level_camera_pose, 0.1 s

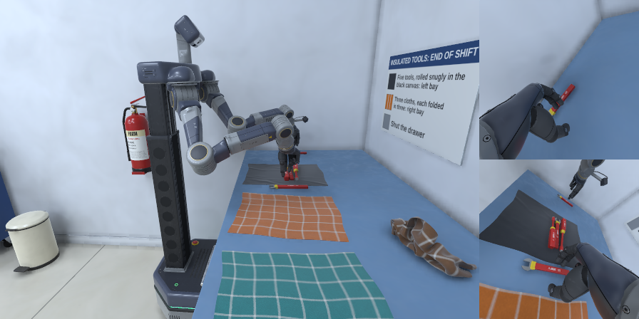R 177 371 996, 0 100 0, 42 0 91, 47, tips 15 18 124, 23 80 126, 6 79 125, -10 40 66, -21 39 59. L 315 383 1482, 0 100 0, -51 0 -86, 39, tips 15 -20 124, 24 -74 126, 7 -74 126, -10 -40 65, -21 -39 60. Base. Camera 1282, -1 30 95, 100 4 0
R544593499500600500542500591047t500500500i500500500m500500500r500500500l500500500 L579596620500600500449500414039t500500500i500500500m500500500r500500500l500500500 B500500500

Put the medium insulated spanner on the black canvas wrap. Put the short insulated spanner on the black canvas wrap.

R546597502500600500530500595041t500502500i500495500m500495500r500500501l500500501 L580599627500600500462500408039
